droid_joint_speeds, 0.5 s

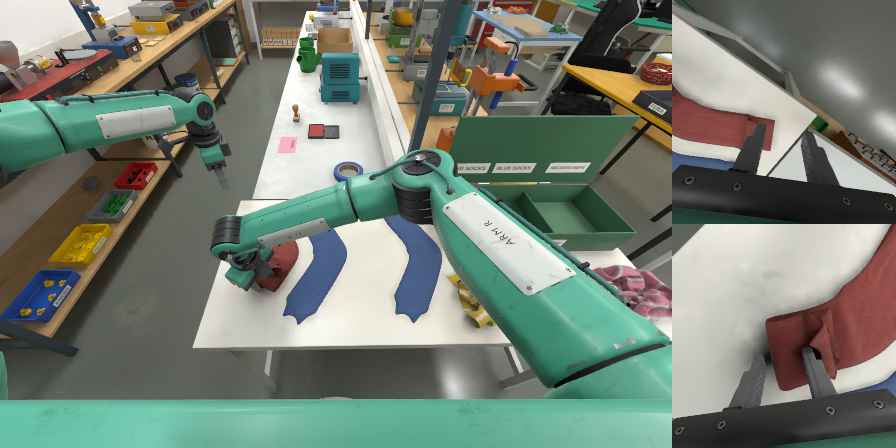R joints 84 -13 -110 81 -100 75 35, 470 194 23, 11 -6 -99, 88 -46 12, 41. L joints 101 39 -114 72 104 -76 -34, 718 325 159, 0 0 -100, 90 44 0, 40. Torso joints 693. Base. Head 0 49. Camera 135 3 631, 66 0 -75, 0 -100 0

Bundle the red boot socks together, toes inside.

[-0.02, 0.00, -0.01, -0.02, -0.01, -0.01, -0.01, 0.63, 0.00, 0.00, 0.00, 0.00, 0.00, 0.00, 0.00, 0.63, 0.000, 0.000, 0.000, 0.000, 0.00, 0.00]
